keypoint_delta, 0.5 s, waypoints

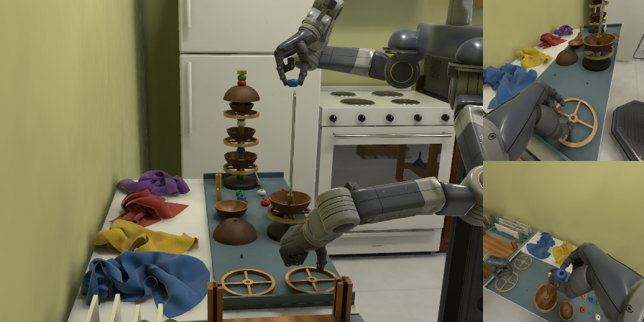R 132 178 1343, 6 91 -42, -99 0 -15, 12, tips 15 27 124, 16 64 126, 6 45 63, -10 43 56, -22 41 51. L 155 534 1040, 27 91 33, 78 0 -63, 22, tips 15 -21 124, 15 -72 125, 6 -43 74, -10 -40 66, -21 -39 59. Base. Camera 601, 0 28 96, 100 -1 0

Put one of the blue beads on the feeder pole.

R503501478488500498512500501t501514496i502485495m500500501r500500500l500500500 L500500500503500497496500503t500500501i500500500m500499501r500500500l499500500
